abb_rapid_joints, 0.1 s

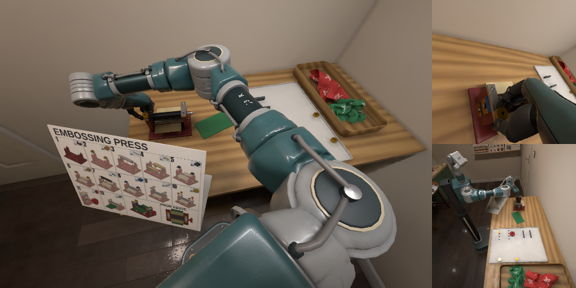R joints 86 16 -96 75 59 -107 129, 623 -71 917, 1 -1 -100, 32 -95 1, 16, tips 15 31 123, 25 62 125, 6 62 125, -10 43 56, -22 42 51. Torso joints 679. Base. Head -36 58. Camera 112 -43 1385, 43 -31 -85, -59 -80 0
MoveAbsJ [86.2,15.7,-95.5,75.2,59.0,-106.9,128.5], vmax, fine, tool0;
g_MoveTo 15.7;
Set_thumb [14.9,31.3,123.5];
Set_index [24.6,61.8,125.4];
Set_middle [5.6,62.2,125.2];
Set_ring [-9.7,43.4,55.6];
Set_little [-22.0,41.6,50.7];
Set_torso [678.6];
Set_base [0.0,0.0,0.0];
Set_head [-36.4,57.8];

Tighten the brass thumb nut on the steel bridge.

MoveAbsJ [86.3,14.4,-95.4,72.4,61.2,-108.5,131.3], vmax, fine, tool0;
g_MoveTo 0.6;
Set_thumb [15.9,49.8,117.0];
Set_index [21.3,49.3,120.4];
Set_middle [5.5,50.7,120.2];
Set_ring [-9.8,43.6,55.4];
Set_little [-21.5,41.2,51.4];
Set_base [0.0,0.1,0.0];
